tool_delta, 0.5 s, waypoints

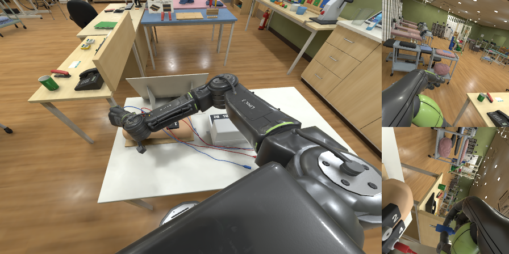R -284 441 407, -8 44 89, -100 1 -10, 2, tips 18 34 106, 20 56 108, 6 45 63, -10 43 56, -22 42 51. L -545 62 97, -22 54 81, 98 16 15, 96, tips 15 12 123, 21 -106 124, 4 -106 125, -13 -107 122, -28 -104 102. Base. Head -27 53. Camera 649, 0 80 60, 100 0 0

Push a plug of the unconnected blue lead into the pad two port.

R533463522499500501499t501508496i501492495m500500500r500500500l500500500 L500500500500500500500 B500500500
